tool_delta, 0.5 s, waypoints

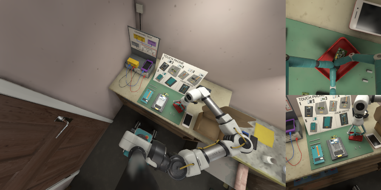R 359 938 247, 0 100 0, -71 0 -71, 5, tips 0 -5 166, 9 3 168, -10 5 168. Camera 1756, -1 93 36, 100 1 0

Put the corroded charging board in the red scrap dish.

R499503510500499510495t500500500i496500499m504499499
